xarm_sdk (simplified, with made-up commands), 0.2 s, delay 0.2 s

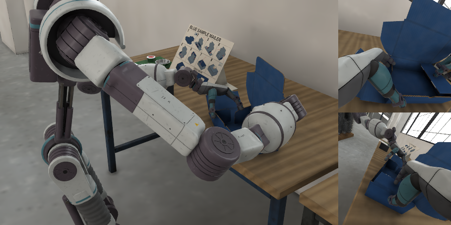R 657 -124 892, -1 26 -97, 3 96 26, 29, tips 22 23 153, 22 91 155, 9 55 93. L 644 112 877, 14 -75 -65, -99 -15 -3, 119, tips 21 18 150, 33 -121 155, 4 -126 154. Base. Camera -107 -1374 1741, 27 84 -47, 95 -31 -2
right.set_servo_cartesian([656.8, -123.9, 892.4, 164.8, -0.8, 178.6])
right.set_gripper_position(208)
right.move_thumb(21.6, 23.1, 153.3)
right.move_index(22.2, 90.5, 154.7)
right.move_middle(8.5, 54.6, 92.7)
left.set_servo_cartesian([643.9, 112.3, 877.3, -176.9, -49.7, -83.8])
left.set_gripper_position(850)
left.move_thumb(21.0, 17.7, 149.7)
left.move_index(32.8, -120.7, 155.2)
left.move_middle(4.3, -126.2, 153.9)
base.move(0.0, 0.0, 0.0)

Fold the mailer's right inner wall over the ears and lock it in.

right.set_servo_cartesian([657.2, -126.2, 874.0, 176.5, -0.7, 179.5])
right.set_gripper_position(127)
right.move_thumb(21.6, 31.1, 152.3)
right.move_index(22.2, 83.5, 153.7)
right.move_middle(8.6, 54.3, 87.1)
left.set_servo_cartesian([643.7, 111.7, 875.5, -177.7, -49.8, -83.4])
left.move_thumb(21.2, 17.2, 150.2)
left.move_index(29.9, -120.4, 155.8)
left.move_middle(6.1, -123.4, 154.5)
base.move(0.1, 0.0, 0.0)
